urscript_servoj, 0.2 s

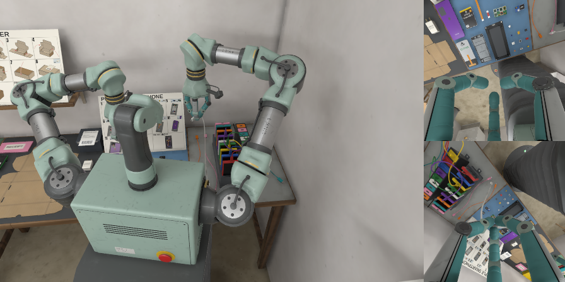R joints 131 22 -100 101 -87 109 99, 403 -64 433, 0 0 -100, -53 85 0, 5, tips 0 -9 147, 10 4 146, -10 6 147. L joints 108 46 -74 129 -109 130 -24, 339 191 359, 0 -1 -100, 42 -91 1, 22, tips 0 19 133, 17 -10 132, -16 -10 132. Torso joints 421. Base. Camera -381 -205 1002, 75 8 -66, 12 -99 2
servoj([2.2948, 0.3896, -1.7386, 1.7689, -1.5191, 1.9108, 1.7221]) # right
rq_move(246) # right
set_thumb([0.000, -0.009, 0.147]) # right
set_index([0.010, 0.004, 0.146]) # right
set_middle([-0.010, 0.006, 0.147]) # right
servoj([1.8839, 0.7962, -1.2895, 2.2483, -1.8937, 2.2657, -0.4106]) # left
rq_move(216) # left
set_thumb([0.000, 0.019, 0.133]) # left
set_index([0.017, -0.010, 0.132]) # left
set_middle([-0.016, -0.010, 0.132]) # left
set_torso([0.421])
set_base([0.000, 0.000, 0.0000])

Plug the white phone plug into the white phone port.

servoj([2.2981, 0.4051, -1.7294, 1.8097, -1.5110, 1.9025, 1.9090]) # right
rq_move(253) # right
set_index([0.008, 0.004, 0.146]) # right
set_middle([-0.007, 0.004, 0.145]) # right
set_base([0.000, 0.000, -0.0001])
